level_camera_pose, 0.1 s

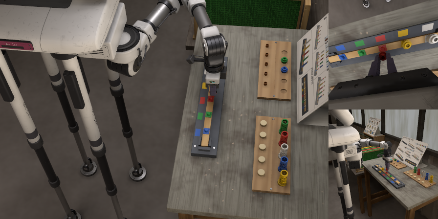R 83 1385 1186, 0 100 0, 16 0 99, 18. Base. Camera 2352, -6 78 62, 100 7 0
R521846546500600500516500599018 B500500500

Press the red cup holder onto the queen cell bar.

R521846546500600500516500599009
